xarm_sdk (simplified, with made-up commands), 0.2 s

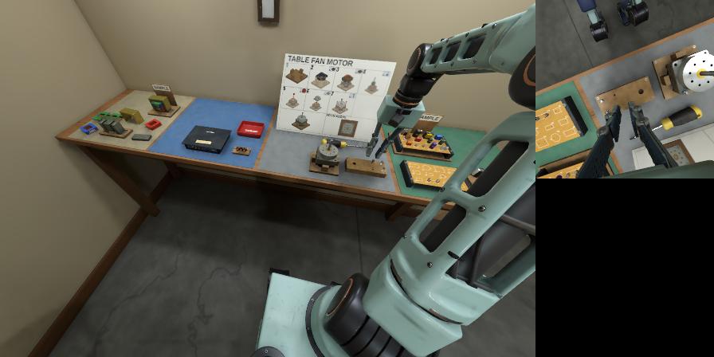R 543 -109 84, 0 0 -100, 11 99 0, 19. Base. Camera -6 152 522, 61 14 -78, 22 -98 0
arm.set_servo_cartesian([542.9, -109.0, 84.0, -180.0, -0.2, 173.6])
arm.set_gripper_position(119)
base.move(0.0, 0.0, 0.0)

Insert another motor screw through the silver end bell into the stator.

arm.set_servo_cartesian([541.1, -123.8, 67.0, -180.0, -0.2, 179.1])
base.move(-0.1, 0.0, 0.0)
